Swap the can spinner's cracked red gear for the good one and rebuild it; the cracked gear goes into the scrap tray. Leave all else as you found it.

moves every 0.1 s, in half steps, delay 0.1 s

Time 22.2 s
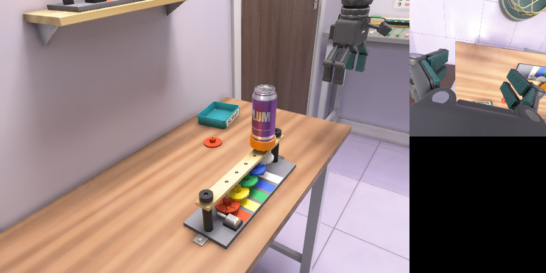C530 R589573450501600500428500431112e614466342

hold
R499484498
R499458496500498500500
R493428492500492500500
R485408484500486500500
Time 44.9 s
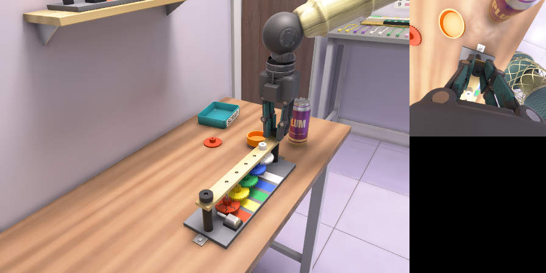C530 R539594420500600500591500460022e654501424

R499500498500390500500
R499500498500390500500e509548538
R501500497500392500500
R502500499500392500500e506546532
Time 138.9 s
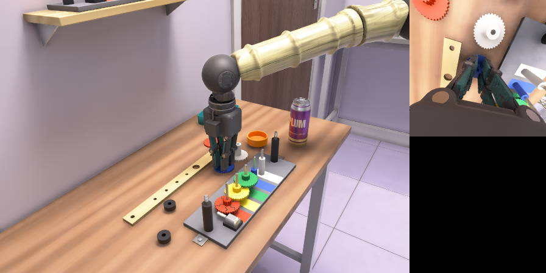C530 R506614417500600500580500439012e622534438

R499508498
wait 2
R500504500
R500502500500500500518
hold
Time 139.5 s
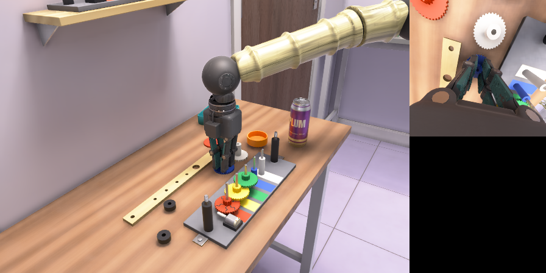C530 R506614417500600500580500439016e622534438

R499500498
hold
hold
hold
R500480500
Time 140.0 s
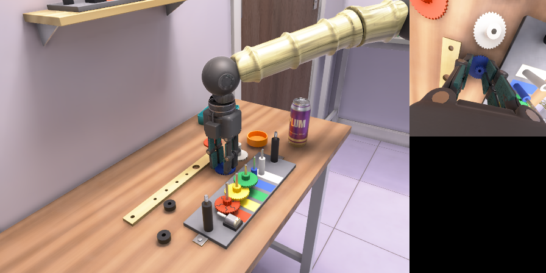C530 R506614417500600500580500439031e622534438

R502458499
R503428492e509472490
R507408484e512466487
R516408464e517458483
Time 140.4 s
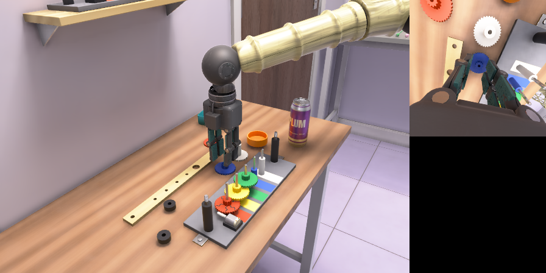C530 R506603416500600500579500439031e624528436

R526422440e519456482
R535454419e520462486
R539486409e517472489
R536512419e510484494
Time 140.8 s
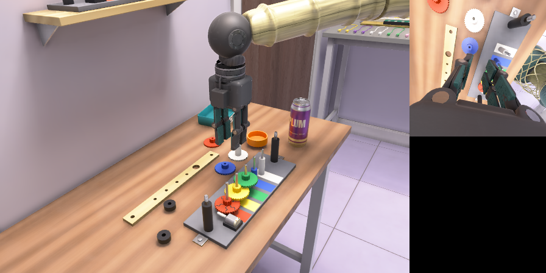C530 R512589402499600500579501439031e629519433

R529530437e501496497
R515550466e493512505
R504566490e489524511
R500556500e489522511
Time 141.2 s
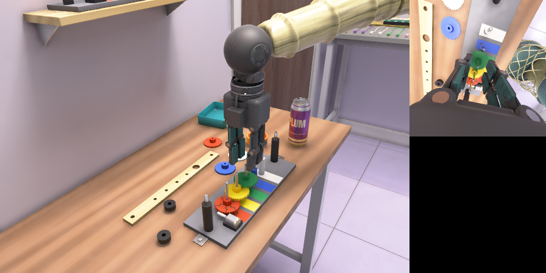C530 R517597391500600501580501439031e628521433

R500536500e492516507
R499516498
hold
hold
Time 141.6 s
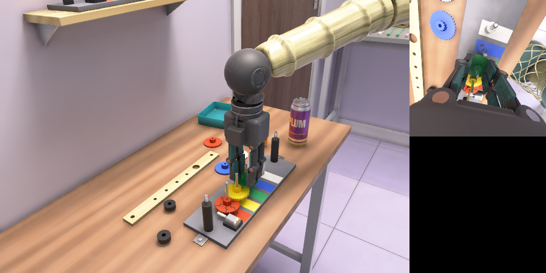C530 R517604391500600500580500439031e627523434

R500500500500500500469
hold
hold
hold
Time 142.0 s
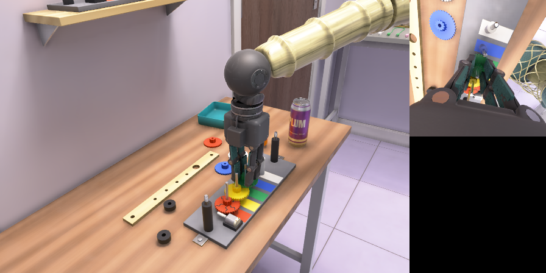C530 R517604391500600500580500439013e627523434

hold
hold
R500476500
R500452500
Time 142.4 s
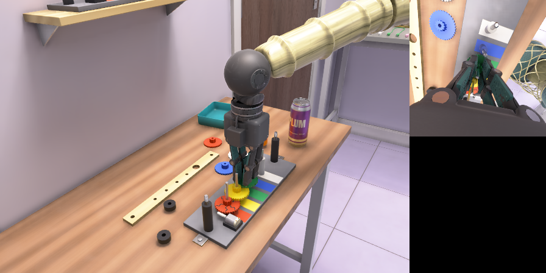C530 R517604391500600500580500439012e627522434

R501436497e511478489
R497436499e506480489
R482448509e494486490
R464462519e476494488
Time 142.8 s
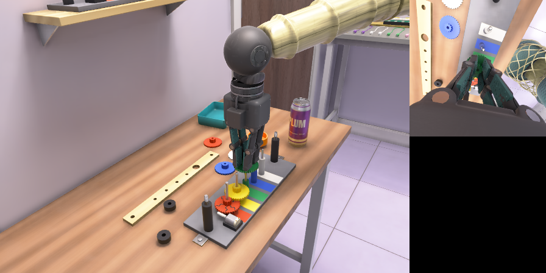C530 R516591391500600500579500439012e629518432

R441482530e459504488
R428498540e444514488
R429524539e443524493
R439550531e447532497
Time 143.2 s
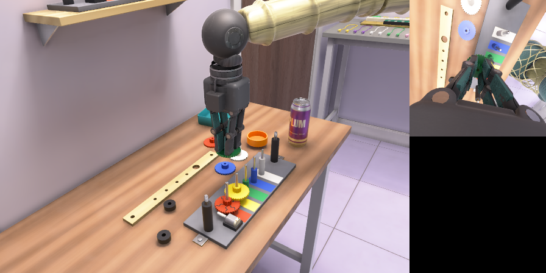C530 R504588398501600499579499439012e618521430

R458572523e461536505
R474584515e471538509
R488584507e481536512
R494574502e487532511
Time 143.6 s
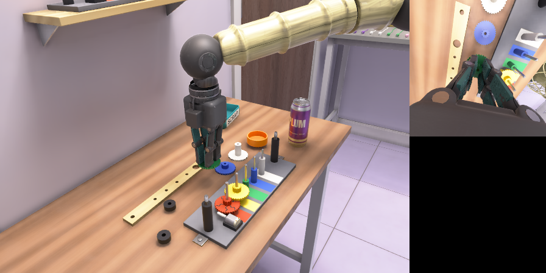C530 R495604403500600500579500439012e611529431

R498552501
R500530500
R501516497
R501514497
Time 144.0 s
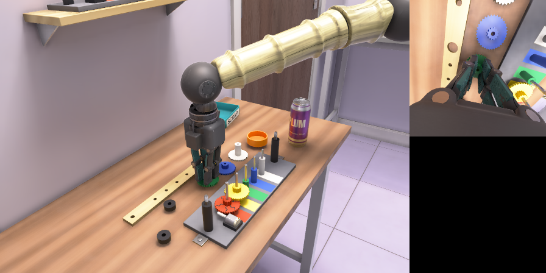C530 R495614403500600500579500439012e610532432

hold
hold
R500504500
R500502500500500500518
hold
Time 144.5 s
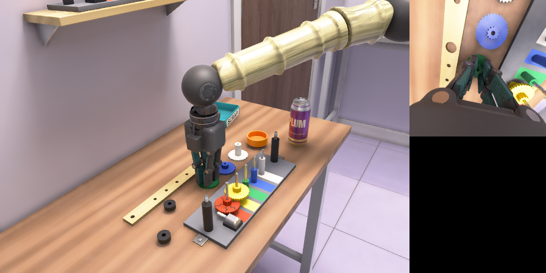C530 R495614403500600500580500439013e610532432

R500500500
hold
hold
hold
R500482500
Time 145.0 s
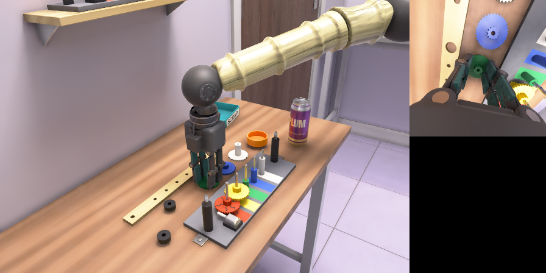C530 R495614403500600500580500439031e610532432

R502460499e505486496
R504430494e510476492
R508412488e514464488
R520408475e522456485
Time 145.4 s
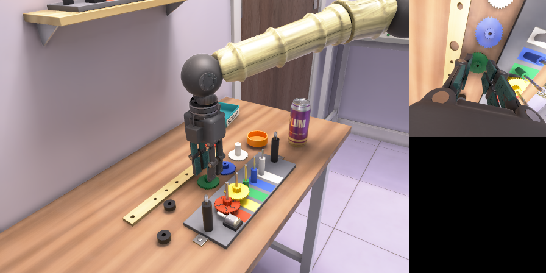C530 R496603402500600500580500439031e612526430

R535420458e529456486
R551452439e533464491
R558482429e533472497
R552510436e526484500
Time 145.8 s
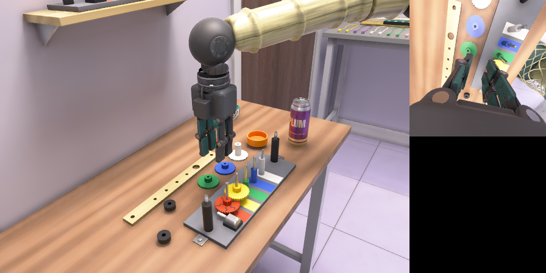C530 R504590392499600500580501439031e620518429

R541528451e514496503
R522544474e500510506
R507552491e493518509
R500554500e488522509
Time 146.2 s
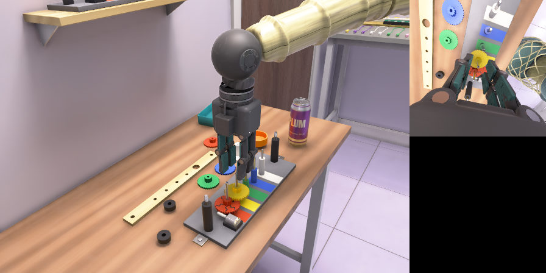C530 R511596383499600500580501439031e621519430

R500550500e488520509
R500536500e491514506
R500522500e494510502
R499510498
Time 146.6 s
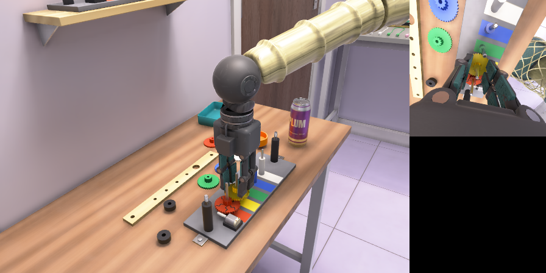C530 R511606384500600500580500439031e619522431

hold
hold
R500500500500500500469
hold
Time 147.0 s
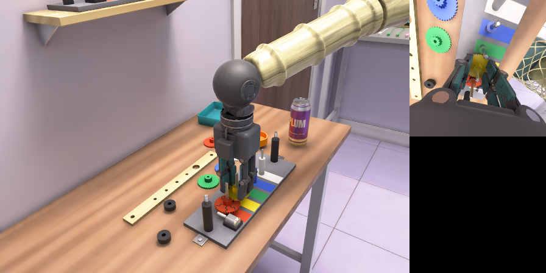C530 R511606383500600500580500439030e619522431

hold
hold
hold
hold
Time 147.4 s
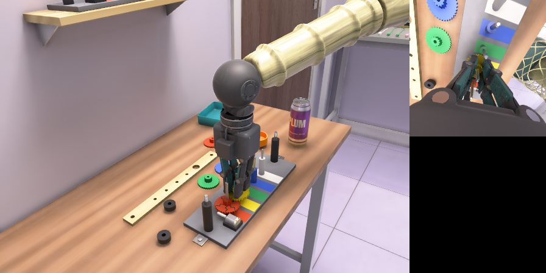C530 R511607383500600500580500439012e619523431

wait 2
R500472500
R500442500
R501424497e513474489
R497426499e509478490
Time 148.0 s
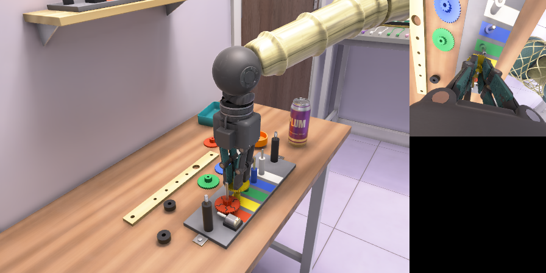C530 R511596384499600500580501439012e621518429

R480442504e490484487
R458460508e469492482
R432482514e446504478
R414498517e430514476
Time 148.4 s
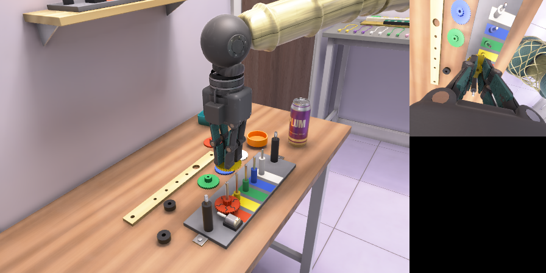C530 R503587385500600500580500439012e615517426

R414522517e427524479
R426546514e434532485
R447570513e448538495
R466584507e463540504
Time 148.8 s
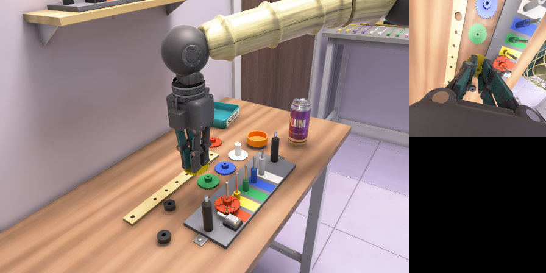C530 R487596389501600500579499439012e602523423

R482586503e475538508
R493578503e484532509
R498554501e490524508
R500530500
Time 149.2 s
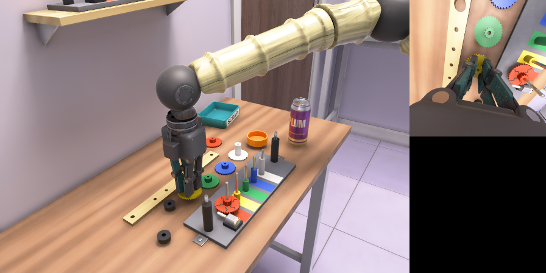C530 R484612389500600500580500439012e597530424

R502518499
R502514499
R500508500
hold
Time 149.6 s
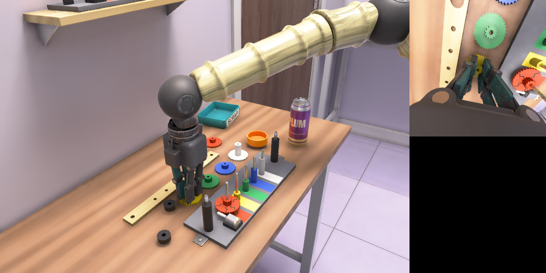C530 R485614389500600500580500439012e597531425

hold
R499504498
R500502500500500500518
hold
hold
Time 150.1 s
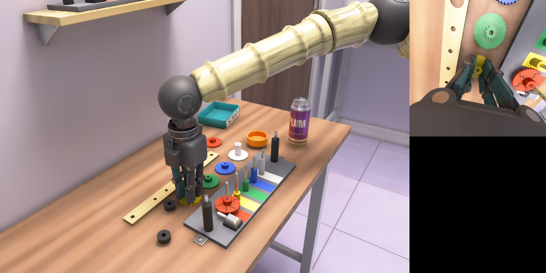C530 R485614389500600500580500439031e597531425

R499500498
hold
hold
hold
R500482500
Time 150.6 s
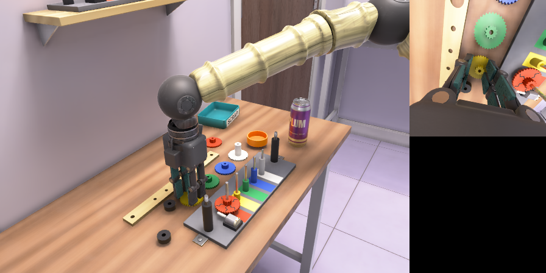C530 R484614389500600500580500439031e597531425

R502460499
R505432496e512474493
R510414494e518468491
R526408483e529458491
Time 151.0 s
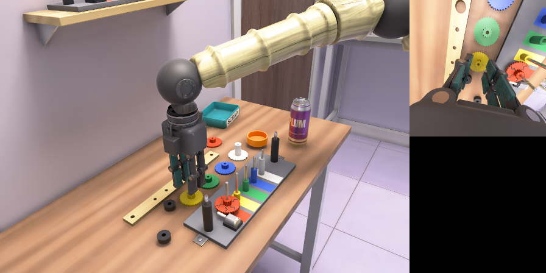C530 R485601389500600500579500439031e600525423

R545420471e539456495
R565450459e546462503
R577482450e551470510
R570510455499500498500e541484512
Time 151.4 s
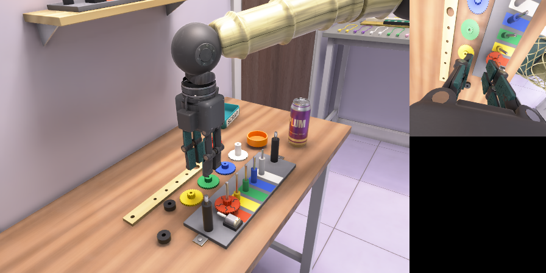C530 R498590380499600500580501439031e610517424

R553528466e528496510
R528548483e506512510
R509560496e494522511
R500562500e487524510
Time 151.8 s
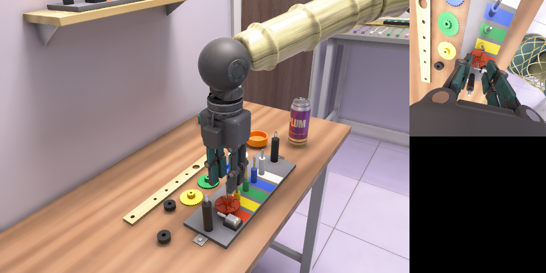C530 R506598376500600500580500439031e613518426

R499558498e487522510
R500540500e490516506
R500526500e495512504
R500512500
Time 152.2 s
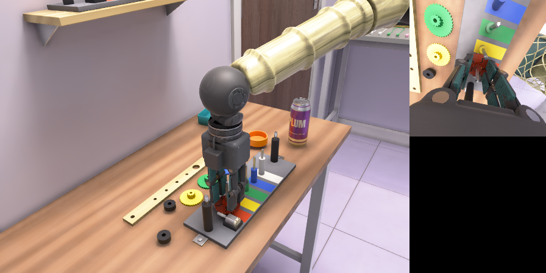C530 R506608376500600500580500439031e611522427

hold
hold
R499500498500500500469
hold
hold
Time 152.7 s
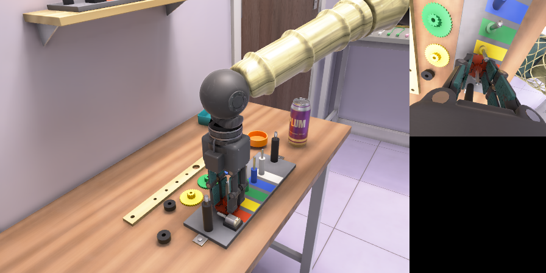C530 R506608376500600500580500439026e611522427

R500500500
hold
hold
hold
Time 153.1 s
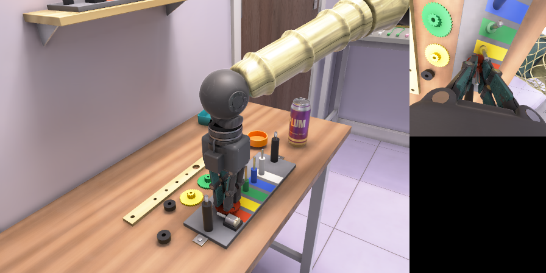C530 R506608376500600500580500439012e611522427

hold
R500480500
R500458500
R502442499e512478493
R500440500e512480493
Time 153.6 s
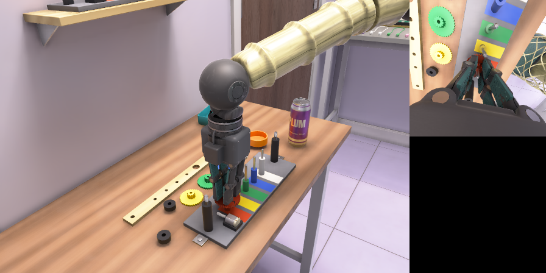C530 R506601376500600500580500439012e613519426

R500440500e512480491
R501446502e510482492
R500464522e513490501
R499482546e517504510
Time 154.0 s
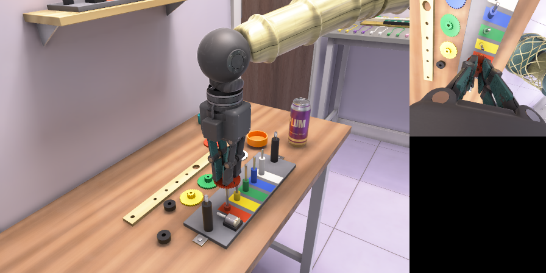C530 R506590378500600500580500439012e615515425

R499500574e522518522
R498510593e526524526
R500514603e526526528
R498516604e524528527
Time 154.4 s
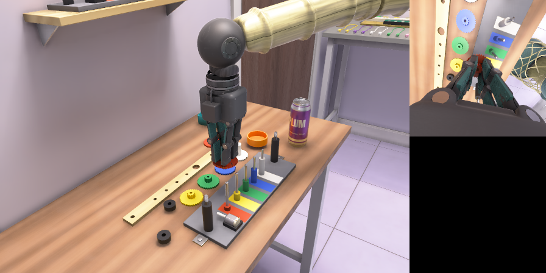C530 R506591397500600499580499439012e621520430

R498514604e520526524
R498514602e517526521
R500514601e514526520
R500514601e514526518
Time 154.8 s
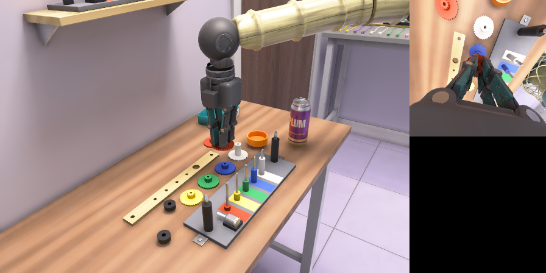C530 R505594419500600499580499439012e624527436

R498514604e509526516
R498516604e506526515
R498514602e503526512
R498514602e498526512
